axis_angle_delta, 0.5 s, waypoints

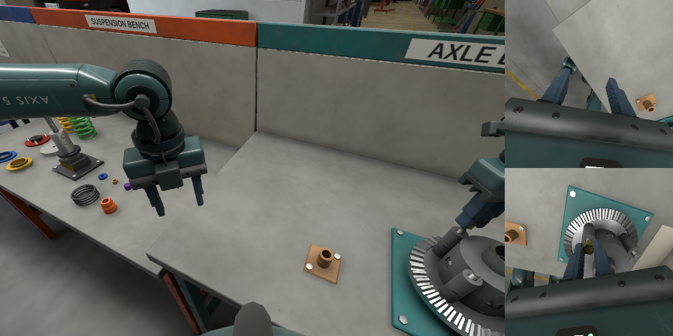R 353 -380 158, 0 1 -100, 6 -100 -1, 16. L 386 133 164, 0 0 -100, 36 -93 0, 58. Base. Camera 115 0 473, 77 0 -64, 0 -100 0

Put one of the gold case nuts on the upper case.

right position: 0.0 0.1 -0.4; rotation: -0.14 -0.41 -0.90 0.1; gripper: 0.0
left position: 0.0 0.0 0.0
base: 0.0 0.0 0.0
